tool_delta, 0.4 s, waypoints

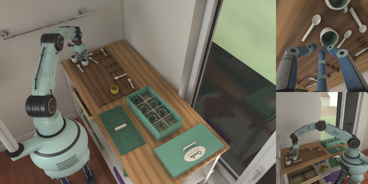R -440 1170 1452, 8 100 6, 73 -10 67, 10, tips 0 -22 147, 8 4 147, -7 4 147. Base. Camera 1274, 0 73 68, 100 0 0

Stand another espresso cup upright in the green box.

R522499507499502492499t500500500i499500500m501500500
